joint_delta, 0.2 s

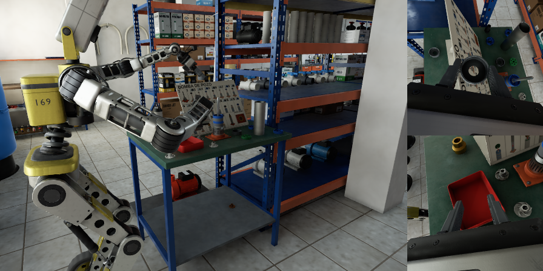R joints 55 36 -60 92 -82 61 -49, 476 -24 101, 3 78 -63, 100 -3 1, 46. L joints 93 42 -71 67 -106 67 12, 682 288 306, 69 -14 -71, -20 -98 0, 52. Torso joints 341. Base. Camera 50 -1095 426, 40 87 -30, 91 -42 -2

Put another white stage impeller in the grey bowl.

R469554490574530553431500 L485469477538496471533497 T502 B500500500
